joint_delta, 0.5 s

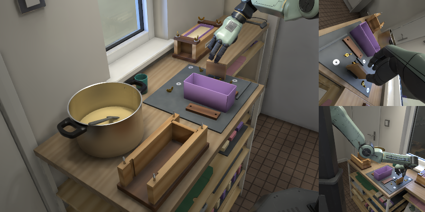R joints 85 31 51 43 -89 -138, 273 -548 113, 27 -31 -91, 75 66 0, 24, tips 19 34 148, 31 77 150, 8 77 150, -14 48 80. Torso joints 802. Base. Camera 757 498 703, -17 -78 -60, -97 24 -4

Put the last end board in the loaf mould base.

R499529384505567444499t500500500i500500500m500500500r500500500 B500500500
